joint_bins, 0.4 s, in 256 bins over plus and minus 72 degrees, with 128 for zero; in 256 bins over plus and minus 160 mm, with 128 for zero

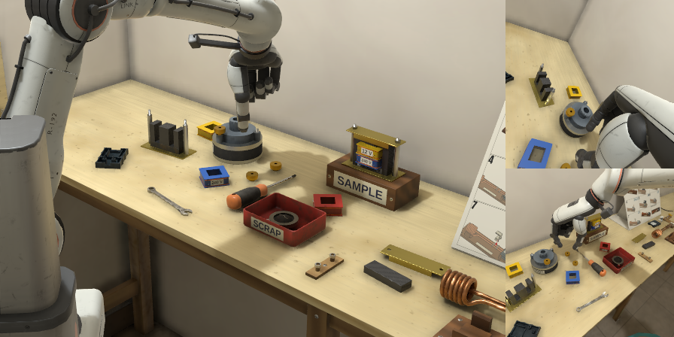R joints 47 16 93 21 55 -77, 564 -384 133, 2 0 -100, 100 -7 2, 22, tips 21 36 176, 22 97 178, 9 62 105, -14 57 94, -31 55 84. Torso joints 371. Base. Camera -1066 -263 799, 90 -8 -43, -8 -100 1

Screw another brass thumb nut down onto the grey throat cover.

132 129 141 139 111 129 41 128 128 128 128 128 128 128 128 128 128 128 128 128 128 128 128 128 128 128
